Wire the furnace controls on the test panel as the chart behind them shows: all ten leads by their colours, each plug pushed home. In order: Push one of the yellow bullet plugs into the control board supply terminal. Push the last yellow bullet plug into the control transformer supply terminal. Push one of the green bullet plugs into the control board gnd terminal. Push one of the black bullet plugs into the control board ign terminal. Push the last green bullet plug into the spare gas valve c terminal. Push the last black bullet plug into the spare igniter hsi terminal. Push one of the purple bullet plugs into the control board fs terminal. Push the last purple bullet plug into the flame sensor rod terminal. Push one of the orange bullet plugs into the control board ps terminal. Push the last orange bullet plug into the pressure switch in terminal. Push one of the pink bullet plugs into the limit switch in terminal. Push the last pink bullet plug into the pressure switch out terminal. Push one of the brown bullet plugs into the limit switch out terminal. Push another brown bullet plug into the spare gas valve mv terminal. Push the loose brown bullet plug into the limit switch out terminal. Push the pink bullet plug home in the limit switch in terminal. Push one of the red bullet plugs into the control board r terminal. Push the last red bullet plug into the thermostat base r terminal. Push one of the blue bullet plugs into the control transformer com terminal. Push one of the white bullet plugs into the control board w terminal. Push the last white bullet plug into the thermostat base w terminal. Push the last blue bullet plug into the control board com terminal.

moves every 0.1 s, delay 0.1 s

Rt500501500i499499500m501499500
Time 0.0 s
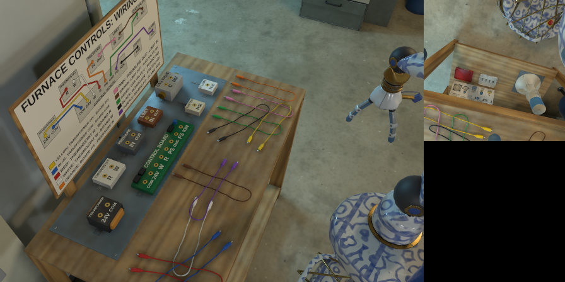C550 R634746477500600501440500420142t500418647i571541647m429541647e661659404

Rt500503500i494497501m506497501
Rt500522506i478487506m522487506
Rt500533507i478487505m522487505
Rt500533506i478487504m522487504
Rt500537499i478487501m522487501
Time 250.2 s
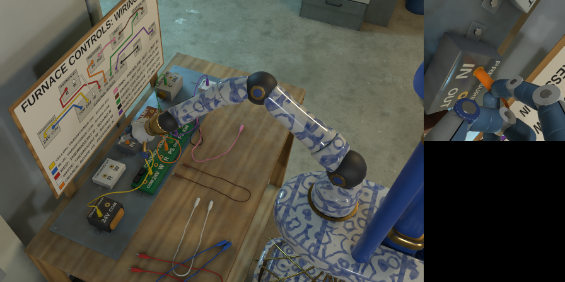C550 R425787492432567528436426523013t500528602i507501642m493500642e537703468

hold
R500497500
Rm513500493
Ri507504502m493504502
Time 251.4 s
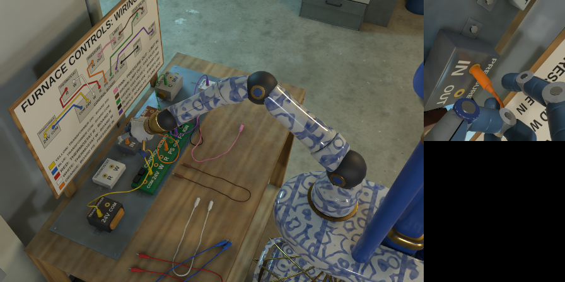C550 R424786492432568528436426523027t500528601i516508646m484507646e538703469

hold
hold
R507494498
R516488495500501500500
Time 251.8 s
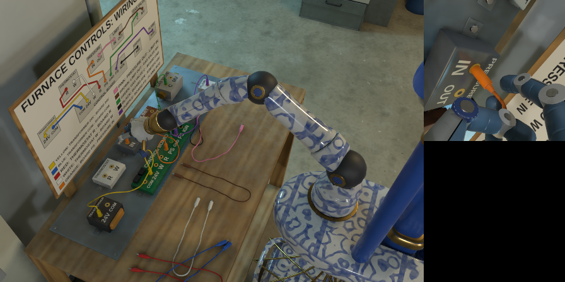C550 R425786492432568528436426523024t500528602i514507646m486507646e538703469

R529481493499503500500
R537478493495506501500
R542479496487517503500
R542483500480529505500
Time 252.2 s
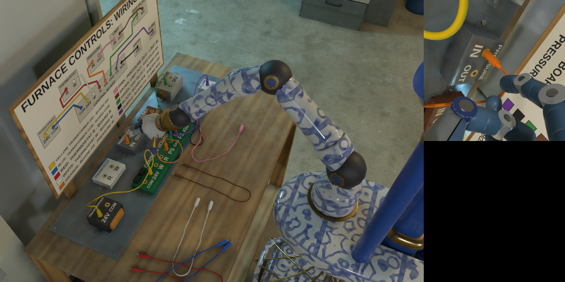C550 R438777490433568530440426531024t500528602i514507646m487507646e545691466

R537489502477536507500
R533493503477538508500
R531496503478538509500
R531497503479539510500
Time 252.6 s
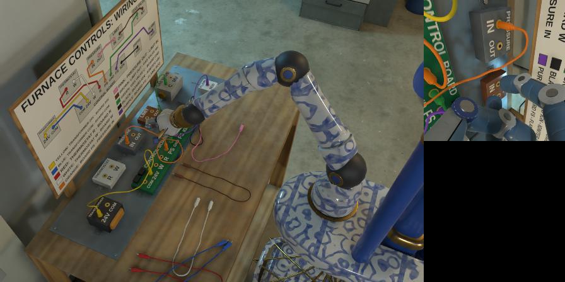C550 R453773491442572539476440576024t500528602i514507646m487507646e554681464

R530498503481540511500
R530499503482540511500
R530501503484540512500
R531501503486541513500
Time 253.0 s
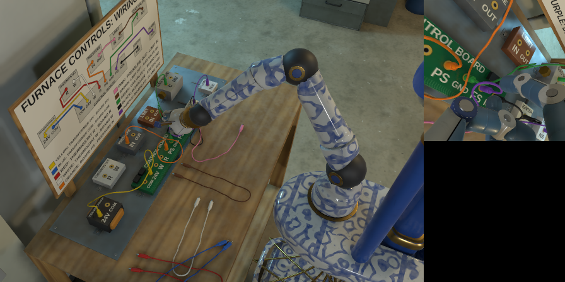C550 R466772493455575548533464587024t500528602i514507646m487507646e559676460

R530501502488541514500
R530501502489541514500
R530502503491541515500
R530503503493541516500
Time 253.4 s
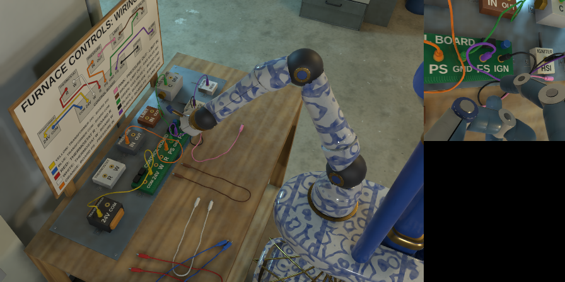C550 R480773494470577557583491556024t500528602i514507646m487507646e561673455

R529503502495541517500
R530503502496541517500
R530504502498541518500
R530505503500541519500
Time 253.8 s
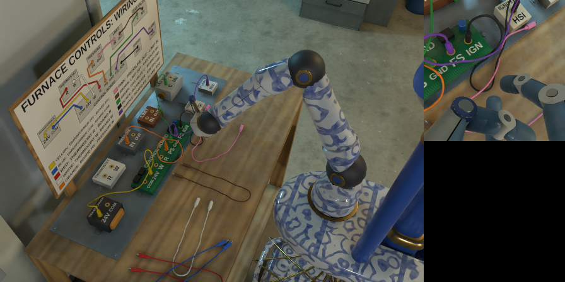C550 R493774496486576564598518500024t500528602i514507646m487507646e561671452

R529506503501540520500
R529508503503539521500e495503500
R529510504505539521500
R528511505506539521500
